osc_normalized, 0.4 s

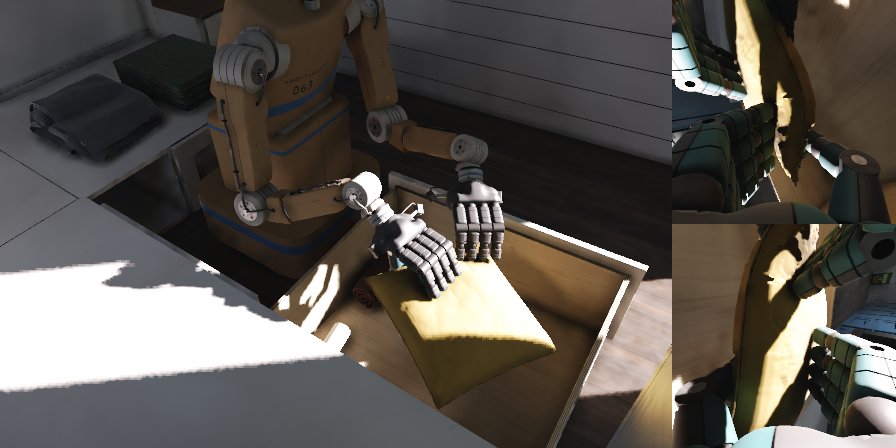R 692 -262 335, 75 -7 -66, 66 -7 75, 83, tips 0 -59 180, 43 50 184, 14 50 184, -14 50 184, -43 50 184. L 738 -116 334, 46 -68 -58, -35 45 -82, 38, tips 0 38 179, 43 -25 183, 14 -26 183, -14 -25 183, -43 -25 183. Camera 1056 -993 1263, -48 56 -67, 79 60 -7

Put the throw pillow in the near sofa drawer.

[0.010, -0.128, -0.532, -0.004, 0.079, 0.034, 0.13, 0.000, 0.000, 0.000, 0.000, -0.010, -0.006, 0.000, 0.000, 0.000, 0.000, 0.000, 0.000, 0.000, -0.010, -0.006, -0.009, -0.131, -0.495, 0.117, 0.075, -0.007, 0.71, 0.000, 0.000, 0.000, 0.000, 0.000, 0.000, 0.000, 0.000, 0.000, 0.000, 0.000, 0.000, 0.000, 0.000, 0.000]
